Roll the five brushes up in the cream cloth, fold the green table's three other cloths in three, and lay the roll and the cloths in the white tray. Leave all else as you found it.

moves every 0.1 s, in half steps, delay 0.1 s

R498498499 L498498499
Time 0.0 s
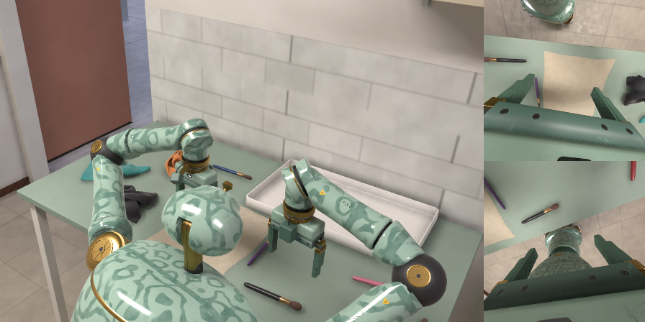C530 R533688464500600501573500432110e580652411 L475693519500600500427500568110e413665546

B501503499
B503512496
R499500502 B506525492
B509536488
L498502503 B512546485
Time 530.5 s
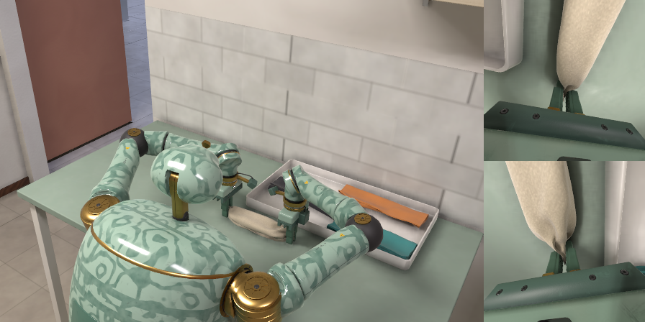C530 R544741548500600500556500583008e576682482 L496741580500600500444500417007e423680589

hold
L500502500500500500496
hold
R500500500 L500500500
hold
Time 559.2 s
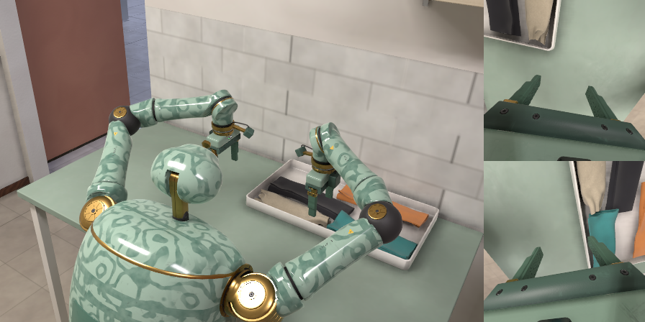C530 R561698534506600507560491579093e578660463 L493699585506600506440509421093e419657581

R477480440494500505505 L440478467494500505505
R477482440494500505500 L440482467492500507500
R477486440494500505500 L441486469492500507500
R480490453494500505500 L452490477494500505500
R487494468495500504500 L468494483
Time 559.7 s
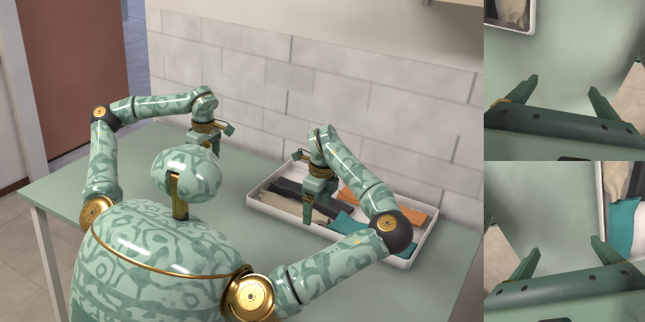C530 R555694518502600502560497580098e580658453 L477694577501600501440502420098e406656579

R495498484 L483498490
R498500496497500500503 L495498496499500502503
R498498499
hold
hold
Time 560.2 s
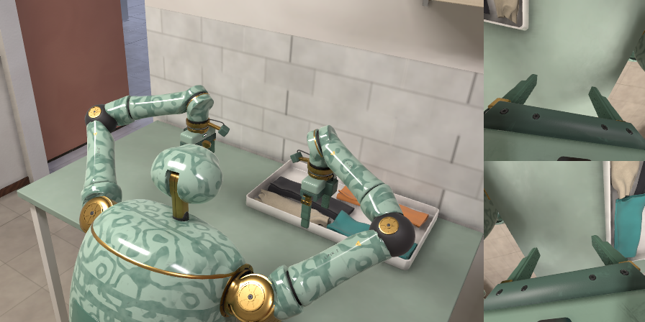C530 R554694516501600500561500580101e580658450 L474694576500600500440500420101e403656579

hold
R500500500
hold
hold
hold
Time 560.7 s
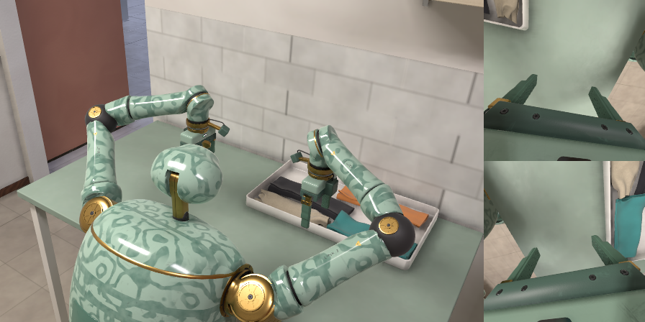C530 R554694516501600500561500580101e580658450 L474694576500600500440500420101e403656579

hold
hold
hold
hold
hold
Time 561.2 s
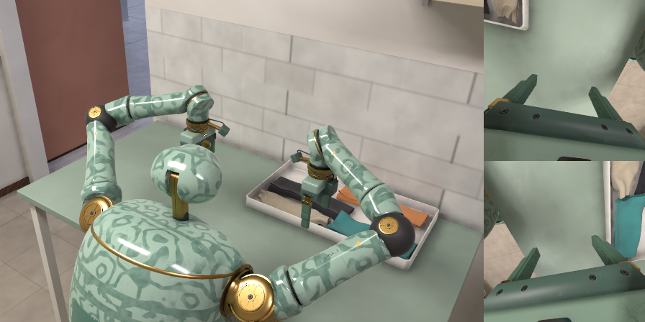C530 R554694516501600500561500580101e580658450 L474694576500600500440500420101e403656579

done
